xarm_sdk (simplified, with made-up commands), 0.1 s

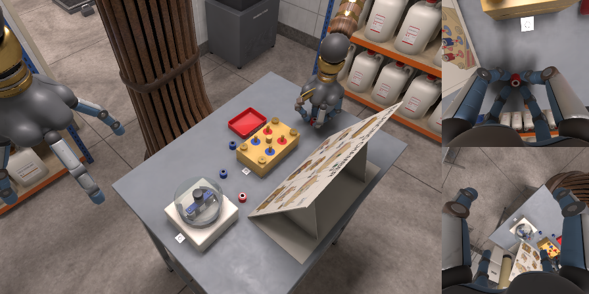R 412 -628 372, 0 0 -100, 10 99 0, 195, tips 0 -110 179, 109 0 179, 0 109 179, -109 0 179. L 608 84 32, 0 0 -100, -84 -54 0, 35, tips 0 27 178, 27 0 179, 0 -27 178, -28 0 179. Base. Camera 868 -687 816, -43 46 -78, 76 65 -5
right.set_servo_cartesian([412.4, -627.5, 372.3, -180.0, 0.0, 174.1])
right.set_gripper_position(850)
right.move_thumb(0.0, -109.6, 178.9)
right.move_index(109.4, 0.0, 179.0)
right.move_middle(0.0, 109.4, 179.0)
right.move_ring(-109.4, 0.0, 179.0)
left.set_servo_cartesian([607.5, 84.3, 31.5, -180.0, 0.1, -57.0])
left.set_gripper_position(150)
left.move_thumb(0.0, 27.3, 178.3)
left.move_index(27.3, -0.4, 178.9)
left.move_middle(0.1, -26.9, 178.4)
left.move_ring(-27.6, 0.2, 178.6)
base.move(0.0, 0.0, 0.0)

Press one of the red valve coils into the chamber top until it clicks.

right.set_servo_cartesian([412.4, -627.9, 372.1, -180.0, 0.0, 174.1])
left.set_servo_cartesian([608.4, 84.8, 24.8, -179.8, 0.0, -57.0])
left.set_gripper_position(153)
left.move_thumb(0.0, 27.4, 178.3)
left.move_index(26.6, 0.0, 178.8)
left.move_middle(-0.6, -27.5, 178.4)
left.move_ring(-27.3, 0.8, 178.0)
